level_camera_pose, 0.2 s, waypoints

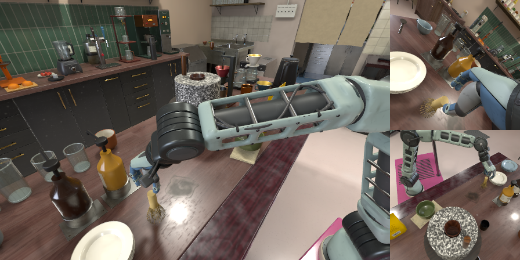R -124 358 304, 0 100 0, -84 0 54, 39, tips 13 13 104, 20 65 106, 5 65 105, -9 34 55, -18 33 50. Camera 1406, -1 54 84, 100 1 0
R469589326500600500416500554039t500500500i500500500m500500500r500500500l500500500

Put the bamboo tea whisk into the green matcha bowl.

R470593326500600500416500554039m500499500
